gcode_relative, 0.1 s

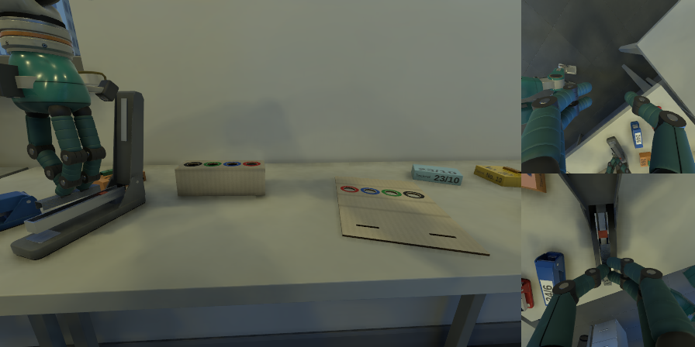R 538 -9 70, -4 4 -100, -80 -59 1, 0, tips 0 -7 145, 12 6 146, -12 6 146. L 422 339 173, 1 0 -100, 98 17 1, 47, tips 0 33 145, 12 -31 147, -12 -31 146. Base. Head -34 18. Camera 169 -53 173, 78 -54 -31, -57 -82 0

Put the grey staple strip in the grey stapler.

T1 G91 G1 X0.6 Y0.9 Z-1.2
T2 G91 G1 X0.0 Y0.0 Z0.0 A0.0 B0.0 C0.0 S47.5
